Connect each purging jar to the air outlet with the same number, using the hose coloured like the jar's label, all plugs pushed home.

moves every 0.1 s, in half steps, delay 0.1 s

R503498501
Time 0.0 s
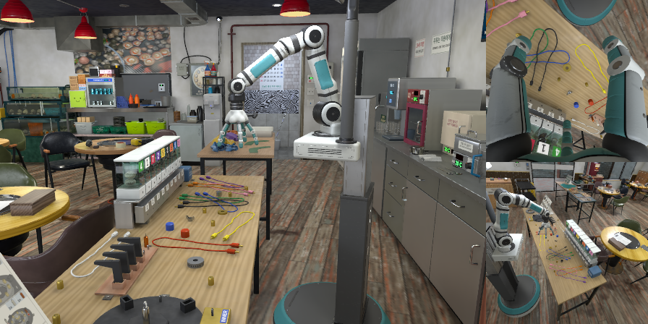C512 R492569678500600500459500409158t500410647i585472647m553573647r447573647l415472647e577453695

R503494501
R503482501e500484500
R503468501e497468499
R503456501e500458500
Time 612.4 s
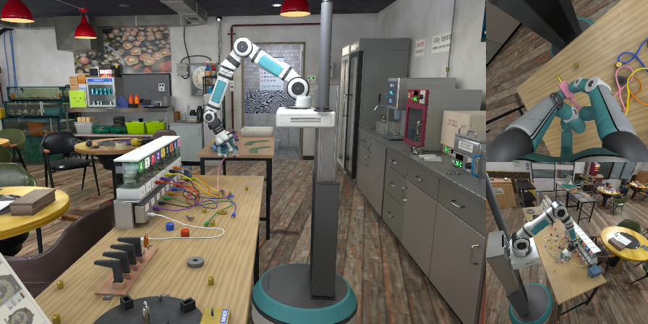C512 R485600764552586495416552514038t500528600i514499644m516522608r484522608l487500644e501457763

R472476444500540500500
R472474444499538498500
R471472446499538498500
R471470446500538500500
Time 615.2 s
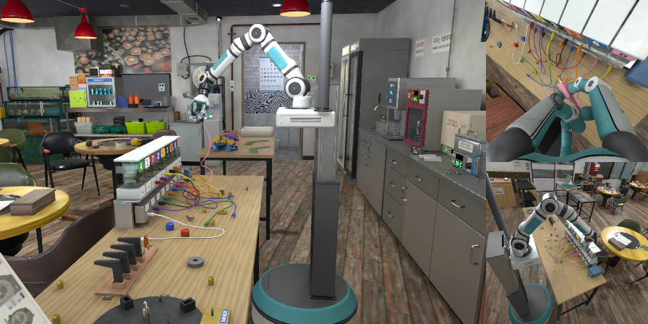C512 R433554776477584450553554566038t500528600i514499644m516522608r484522608l487500644e522440776

R490564522500538500500
R494566516500538500500
R496566514501538502500
R497568511500538500500
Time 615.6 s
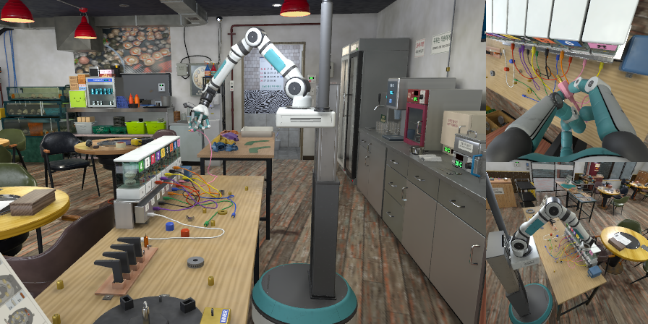C512 R429571782463584460572554545038t500528600i514499644m516522608r484522608l487500644e517445779

R497568511500538500500
R497570509500538500500
R497568509498538501500
R495568510498538501500
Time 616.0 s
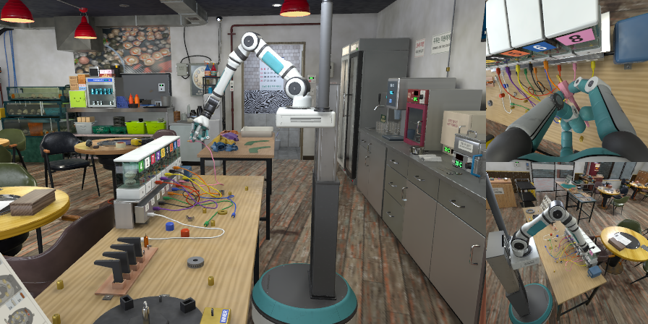C512 R427586784453584471582553522038t500528600i514499644m516522608r484522608l487500644e510451780

R491570511501538502500
R485578511501536502500
R476584511498534501500
R466576512498530501500
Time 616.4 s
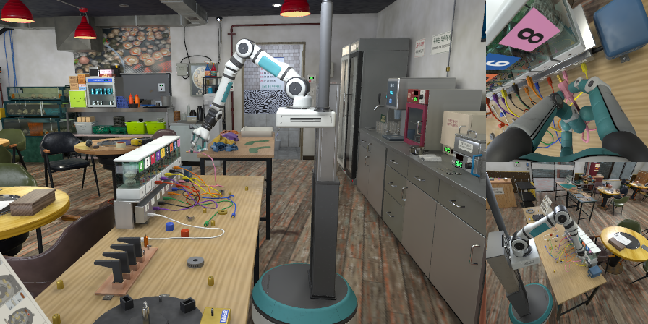C512 R425601787447583483584554501038t500528600i514499644m516522608r484522608l487500644e504459780

R463558509501524502500
R476530505501514502500
hold
hold
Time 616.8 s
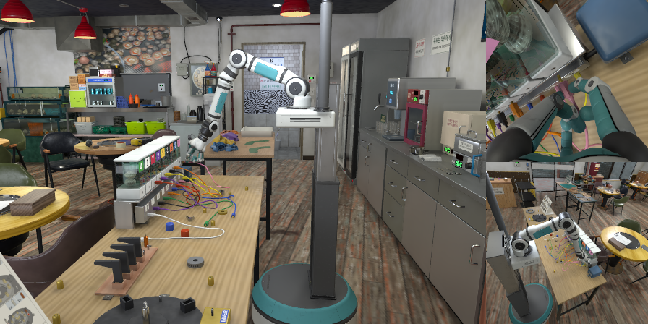C512 R418615789445583492583554486038t500527600i514499644m516522608r484522608l487500644e496471780

hold
hold
hold
hold
R495496497501502498500
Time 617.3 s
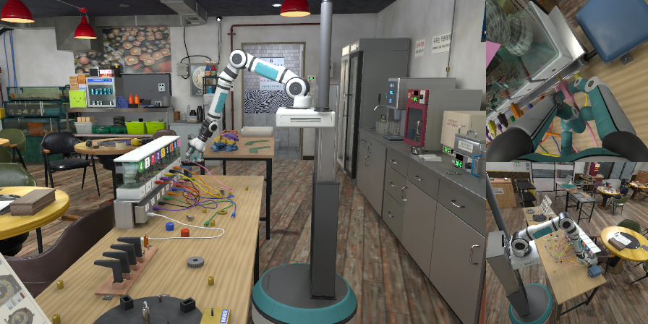C512 R418614789445583492583554486038t500528600i514499644m516522608r484522608l487500644e496471780

R488496495501506496500
R489496497
R492498500
R494498502
